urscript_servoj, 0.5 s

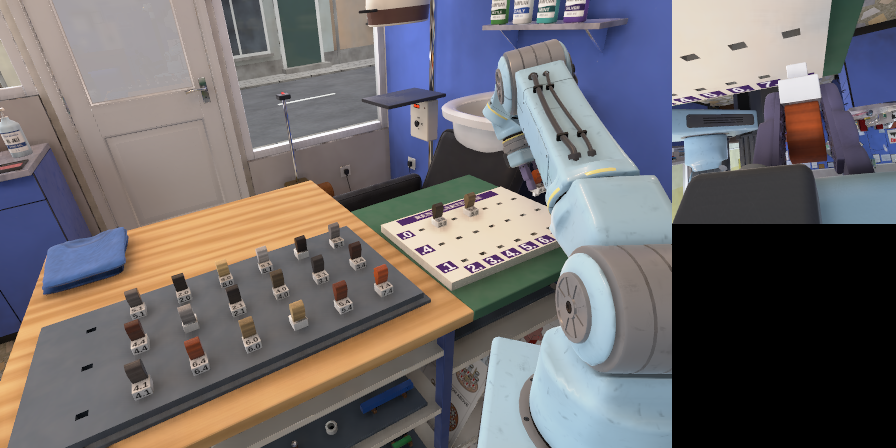R joints 72 65 -12 55 -45 109 -69, 141 -592 85, -42 38 -82, -67 -74 0, 25. Torso joints 572. Base. Camera 178 362 495, 41 -78 -48, -91 -41 -10
servoj([1.2492, 1.1273, -0.2022, 0.9548, -0.7767, 1.8971, -1.2113])
rq_move(167)
set_torso([0.572])
set_base([0.000, 0.000, 0.0000])

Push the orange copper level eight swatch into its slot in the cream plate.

servoj([1.2598, 1.1534, -0.1869, 1.0250, -0.7246, 1.7636, -1.1245])
rq_move(255)
set_base([0.000, 0.000, -0.0001])
